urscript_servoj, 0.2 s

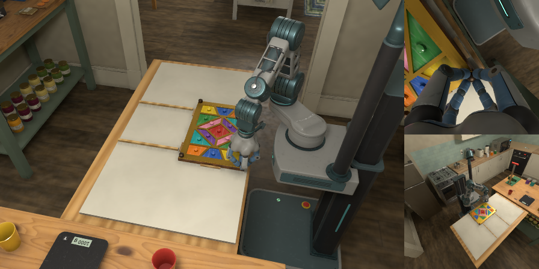R joints 49 -118 13 122 0 46 -34, 287 173 897, 0 0 -100, -21 98 0, 14, tips 0 -17 156, 16 0 157, 0 16 157, -17 0 157. Torso joints 573. Base. Camera 242 1056 1894, 16 -70 -70, -98 -22 0
servoj([0.8596, -2.0508, 0.2202, 2.1243, -0.0015, 0.8015, -0.5877])
rq_move(233)
set_thumb([0.000, -0.017, 0.156])
set_index([0.016, 0.000, 0.157])
set_middle([0.000, 0.016, 0.157])
set_ring([-0.017, 0.000, 0.157])
set_torso([0.573])
set_base([0.000, 0.000, 0.0000])

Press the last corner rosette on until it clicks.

servoj([0.8593, -2.0512, 0.2165, 2.1222, -0.0005, 0.8069, -0.5867])
rq_move(230)
set_thumb([0.000, -0.019, 0.156])
set_index([0.018, 0.000, 0.157])
set_middle([0.000, 0.018, 0.157])
set_ring([-0.019, 0.000, 0.157])
set_base([0.000, 0.000, 0.0001])
